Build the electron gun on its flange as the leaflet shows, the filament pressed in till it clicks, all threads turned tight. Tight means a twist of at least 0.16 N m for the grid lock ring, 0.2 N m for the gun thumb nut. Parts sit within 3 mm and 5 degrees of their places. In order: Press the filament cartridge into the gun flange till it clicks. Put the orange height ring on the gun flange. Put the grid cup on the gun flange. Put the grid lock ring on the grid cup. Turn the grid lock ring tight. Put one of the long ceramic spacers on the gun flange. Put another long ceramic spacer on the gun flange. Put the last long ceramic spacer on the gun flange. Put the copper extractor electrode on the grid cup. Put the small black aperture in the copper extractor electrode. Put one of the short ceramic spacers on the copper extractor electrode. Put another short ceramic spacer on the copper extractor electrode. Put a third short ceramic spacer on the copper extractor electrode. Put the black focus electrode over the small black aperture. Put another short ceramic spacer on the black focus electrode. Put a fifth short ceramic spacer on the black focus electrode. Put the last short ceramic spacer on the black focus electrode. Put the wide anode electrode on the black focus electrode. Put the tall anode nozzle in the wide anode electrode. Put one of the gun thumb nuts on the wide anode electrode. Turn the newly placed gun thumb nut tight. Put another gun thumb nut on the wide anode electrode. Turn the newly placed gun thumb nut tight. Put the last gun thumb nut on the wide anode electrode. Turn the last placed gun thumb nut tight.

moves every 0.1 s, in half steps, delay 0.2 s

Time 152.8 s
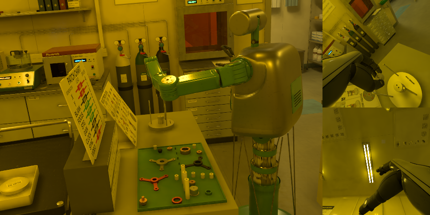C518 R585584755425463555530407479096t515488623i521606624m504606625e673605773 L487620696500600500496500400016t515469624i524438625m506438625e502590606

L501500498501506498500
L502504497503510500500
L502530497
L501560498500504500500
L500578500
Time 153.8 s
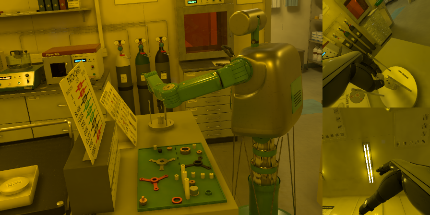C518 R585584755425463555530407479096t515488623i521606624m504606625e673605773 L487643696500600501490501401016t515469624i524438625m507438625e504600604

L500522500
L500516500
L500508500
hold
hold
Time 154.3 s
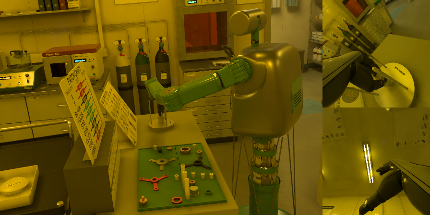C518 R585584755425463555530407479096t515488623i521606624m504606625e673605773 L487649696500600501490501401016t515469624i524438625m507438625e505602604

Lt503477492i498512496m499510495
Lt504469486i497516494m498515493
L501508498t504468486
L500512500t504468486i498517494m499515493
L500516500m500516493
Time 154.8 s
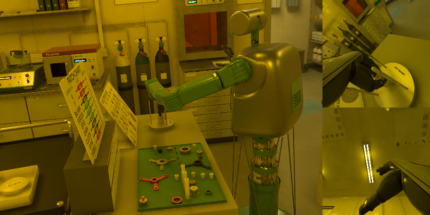C518 R585584755425463555530407479096t515488623i521606624m504606625e673605773 L487649696500600501490501401015t515468624i523438625m505438625e505602604

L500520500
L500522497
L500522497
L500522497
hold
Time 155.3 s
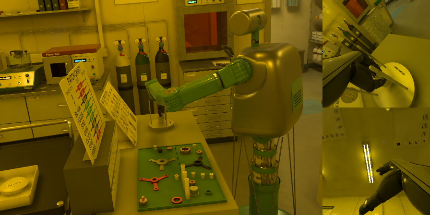C518 R586584755425463555530407478096t515488623i521606624m504606625e673605773 L487651696500600502490502401014t515468624i525439625m505438625e505603604

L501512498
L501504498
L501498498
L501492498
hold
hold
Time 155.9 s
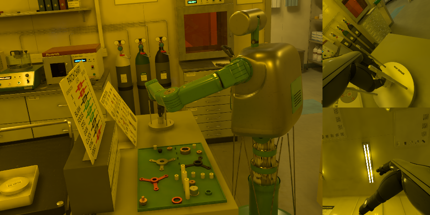C518 R585584756425463555530407479096t515488623i521606624m504606625e673605773 L487651696500600501490501401014t515468624i525439625m505438625e505603604

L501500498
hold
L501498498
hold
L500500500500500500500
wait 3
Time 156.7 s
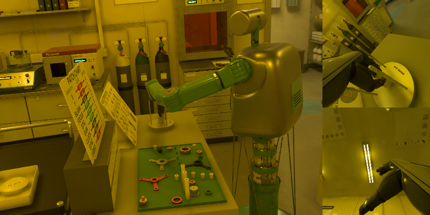C518 R585584756425463555530407479096t515488623i521606624m504606625e673605773 L487651696500600501490501401014t515468624i525439625m505438625e505603604

Lt504470487i496516494m500515493
L501496498t502485495i498508498m500508497
L500492497t500501500i501500500m500501500
Li501499500m500499500
Lt500502500m500499500
Li499499499m500499499
L500496500t500503500i499497499m500498499
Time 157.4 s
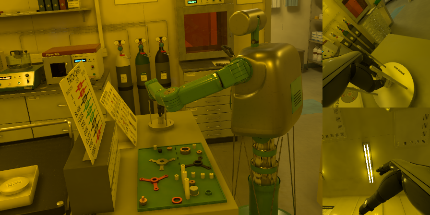C518 R585584756425463555530407479096t515488623i521606624m504606625e673605773 L487650696500600501490501401019t515470624i526436626m505435626e505603604

L500484500t500507500i499493499m500493499
L500464500i499493500m501493499
L500438500i499496500m501496500
L500416500
L500410500
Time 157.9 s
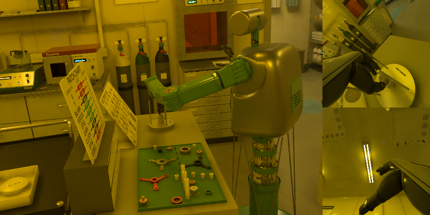C518 R585584755425463555530407478096t515488623i521606624m504606625e673605773 L487642696500600502490501401033t515476624i524429625m506428625e504600604

L500418500
L502442501
L502464501
L500484500
hold
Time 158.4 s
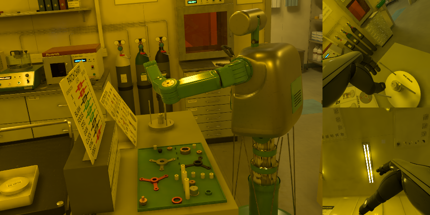C518 R585584756425463555530407478096t515488623i521606624m504606625e673605773 L487624696500600501490501401033t515477624i524429625m506429625e503593605

hold
L500500500i500500501
Lt500504501i499495502m500504498
Lt500515502i497484502m499517487
Lt500526501i496473500m499524470
Lt501529498i495472497m500522457
Lt500522497i494482496
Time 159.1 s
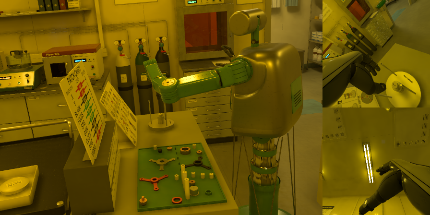C518 R585584755425463555530407479096t515488623i521606624m504606625e673605773 L487623696500600501490501401042t515486626i522418627m506441617e503592605

Lt500512498
Lm500501494
Lm500499495
hold
L500498500t500492502i500509502
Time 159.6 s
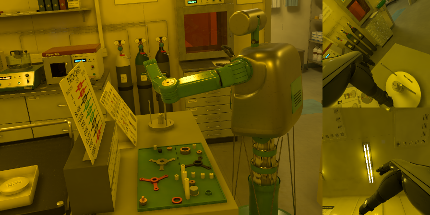C518 R585584755425463555530407479096t515488623i521606624m504606625e673605773 L487623696500600501490501401071t515512623i515394624m506457577e503592605

L500484500t500487502i500515502
L500470500t500485500i500517496
L500466500t500488496i500513491
L500472500t500491491i500511484e498482503
L500484500t501488484i500504492e498486499
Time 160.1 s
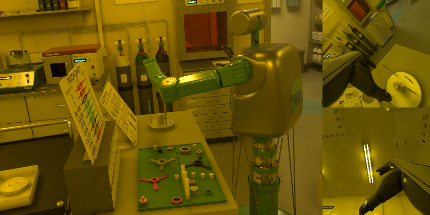C518 R585584755425463555530407479096t515488623i521606624m504606625e673605773 L487618696500600501490501401046t515496623i515415621m506456574e502590606

Lt500492487i500503492
Lt500496492i500502496
Lt499499499i500502499
Lt500499499i500501499
Lt500496499i500504499m500500499 B500501505
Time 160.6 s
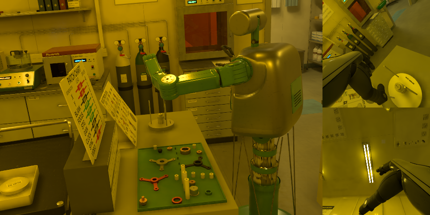C518 R585584755425463555530407479096t515488623i521606624m504606625e673605773 L487616696500600501490501401031t516485608i516422608m506456574e502588606

Lt501491498i502509497m500500497 B501504513
Lt500501500i500500499m500500501 B501507523
Lt500503499i499496500 B501509532
Lt500505500m500500502 B502512540
B502514547
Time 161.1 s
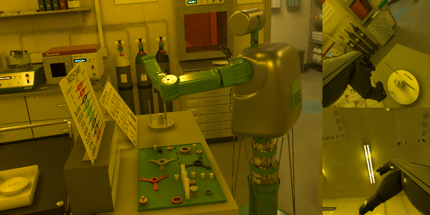C518 R578584752422463551531407480096t515488623i521606624m504606625e663605774 L483617687500600501495501400025t516481607i517426607m506456573e503588596

B502516554
B502518561
B502520567
L500500500 B502521572
B502522575
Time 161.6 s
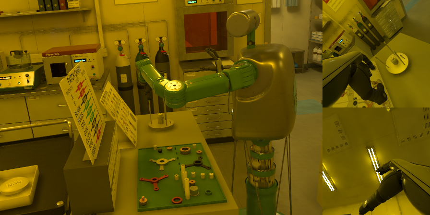C518 R553584733413463534534407487096t515488623i521606624m504606625e628605772 L473616650499600501516501401030t516484607i516422607m506456574e512588563

B502522577
B502523578
B502523579
B503523578
B503522576
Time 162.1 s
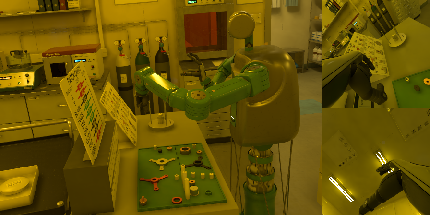C518 R523584698407463507537407497096t515488623i521606624m504606625e584605758 L472616596499600501544501410030t516484607i516422607m506456574e535588524

B502521572
B502520568
B502519564
B502517558
B502515551
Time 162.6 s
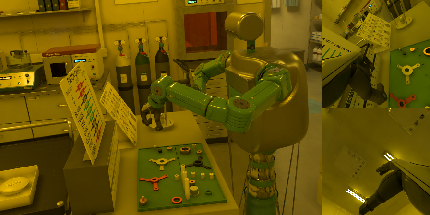C518 R506584659409463480536407508096t515488623i521606624m504606625e548605733 L486616545499600501567502426030t516484607i516422607m506456574e566588495

B501512543
B501510535
B501508526
B501505517
B501502508
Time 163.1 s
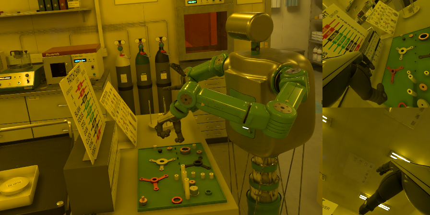C518 R502584633414463465534407514096t515488623i521606624m504606625e532605715 L501616518499600501579502439030t516484607i516422607m506456574e586588482

hold
hold
hold
hold
L500514497500498500500
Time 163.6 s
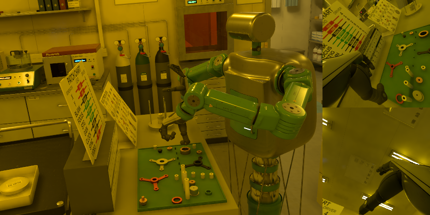C518 R501584629415463463534407515096t515488623i521606624m504606625e531605714 L503616514499600501580501441030t516484607i516422607m506456574e588588482

L498532493500494500500
L498558486500490500500
L498578480500488500500
L496590476498484499500
L496594476498484499500
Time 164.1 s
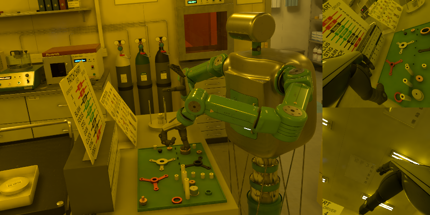C518 R502584629415463463534407515096t515488623i521606624m504606625e531605714 L503625512499600501583501445030t516484607i516422607m506456574e590593481

L495596478500484500500
L496594476500484500500
L496584479500486500500e506526505
L498572483500488500500
L497552488500490500500
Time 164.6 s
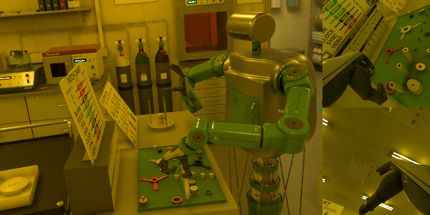C518 R502584629415463463534407515096t515488623i521606624m504606625e531605714 L502650506500600500591500458030t516484607i516422607m506456574e593603483

L498532493500494500500
L500514497
hold
L500500500
hold
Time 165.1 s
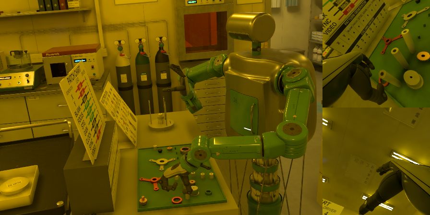C518 R502584629415463463534407515096t515488623i521606624m504606625e531605714 L501660504500600501593500463030t516484607i516422607m506456574e593606484

L500498500
L500488500
L500482500
L498496499
L498514499
L500514500498500499500
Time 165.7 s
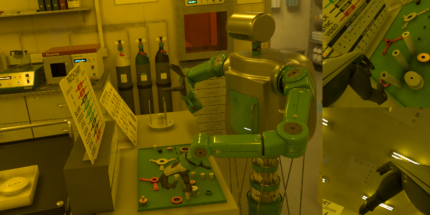C518 R502584629415463463534407515096t515488623i521606624m504606625e531605714 L501659504500600500593500463030t516484607i516422607m506456574e593605483

hold
hold
hold
hold
L499512502
L499526502
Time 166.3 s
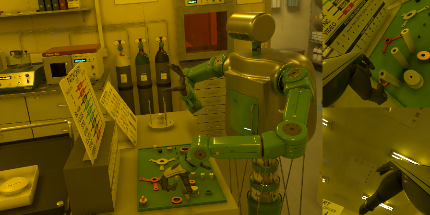C518 R501584629415463463534407515096t515488623i521606624m504606625e531605714 L501660504500600500593499463030t516484607i516422607m506456574e593606484

L500538500
L500542500
L500534500
L500522500
L500510500
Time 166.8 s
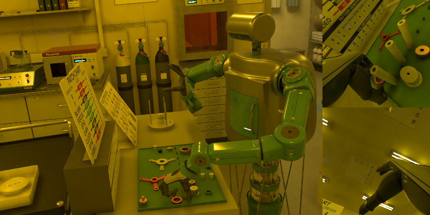C518 R501584629415463463534407515096t515488623i521606624m504606625e531605714 L501668504501600500593499463030t516484607i516422607m506456574e593609486

hold
hold
Lt500498499i500503500
Lt501496499i501505500
Lt501495499
Lt501495500i501505501
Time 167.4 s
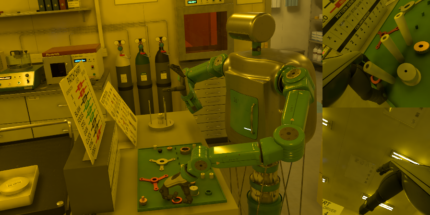C518 R502584629415463463534407515096t515488623i521606624m504606625e531605714 L501670504500600500593500463028t516483606i516424607m506456574e592610486

Li500505500
L501502498
L501502498500500500500t500498500i500505500
Li500502501
Lt499502500i500501500
